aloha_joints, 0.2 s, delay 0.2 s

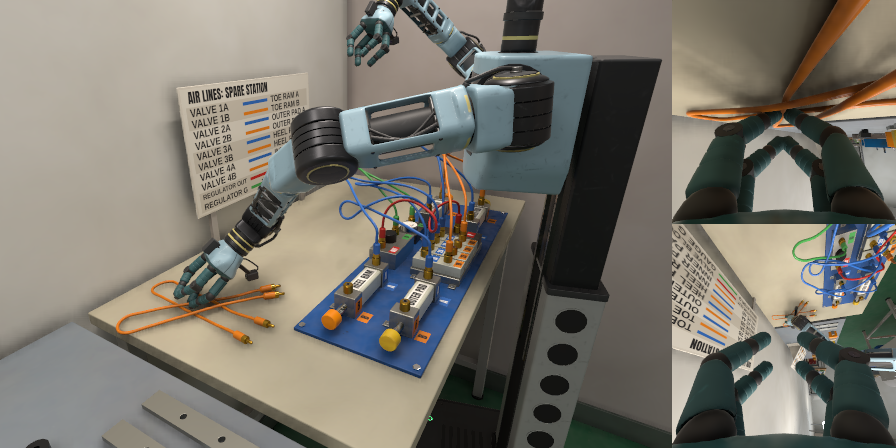R joints 123 80 -80 114 -53 86 77, 397 -230 462, 32 56 -77, -87 50 0, 26, tips 19 -21 131, 19 21 131, -19 21 131, -19 -21 131. L joints 84 20 -129 68 -138 67 -146, 641 279 28, 56 55 -62, -70 71 0, 1, tips 18 7 132, 19 -10 132, -19 -5 132, -19 4 132. Torso joints 773. Base. Camera 154 879 495, 25 -88 -40, -96 -27 -2
[1.465, 0.354, -2.246, 1.194, -2.407, 1.169, -2.552, 0.01, 0.018, 0.007, 0.132, 0.019, -0.010, 0.132, -0.019, -0.005, 0.132, -0.019, 0.004, 0.132, 2.151, 1.390, -1.400, 1.994, -0.923, 1.505, 1.337, 0.23, 0.019, -0.021, 0.131, 0.019, 0.021, 0.131, -0.019, 0.021, 0.131, -0.019, -0.021, 0.131, 0.773, 0.000, 0.000, 0.000]

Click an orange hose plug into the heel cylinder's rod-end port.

[1.449, 0.328, -2.223, 1.003, -2.342, 1.078, -2.683, 0.00, 0.019, -0.028, 0.107, 0.019, 0.035, 0.093, -0.019, 0.037, 0.093, -0.019, -0.039, 0.090, 2.151, 1.391, -1.400, 1.995, -0.922, 1.506, 1.337, 0.24, 0.019, -0.021, 0.131, 0.019, 0.021, 0.131, -0.019, 0.020, 0.131, -0.019, -0.021, 0.130, 0.772, 0.000, 0.000, 0.000]
